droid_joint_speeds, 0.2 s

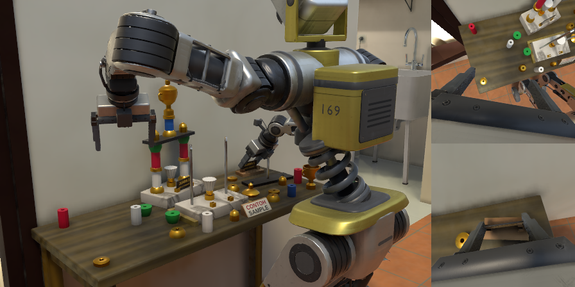R joints 27 47 -38 87 34 -49 29, 564 -329 42, 64 2 -77, 3 -100 0, 74. L joints 46 115 -45 137 105 -55 -2, 317 341 276, 37 -20 -91, -48 -88 0, 110. Torso joints 367. Base. Camera -617 893 532, 72 -65 -24, -67 -74 -1

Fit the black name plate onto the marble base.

[0.01, 0.09, 0.05, 0.24, 0.03, -0.18, 0.07, 0.40, 0.00, 0.00, 0.00, 0.00, 0.00, 0.00, 0.00, 0.00, 0.000, 0.000, 0.000, 0.00]
